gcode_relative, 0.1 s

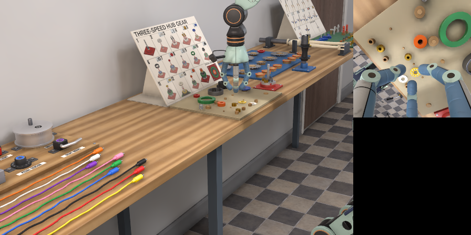R 423 191 75, 0 -1 -100, 63 -77 1, 26, tips 0 -21 147, 18 10 147, -18 10 147. Base. Camera -613 1503 551, 67 -66 -33, -71 -70 -4

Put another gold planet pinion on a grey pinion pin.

G91 G1 X-0.3 Y3.0 Z-4.4 A0.0 B0.0 C0.0 S25.5
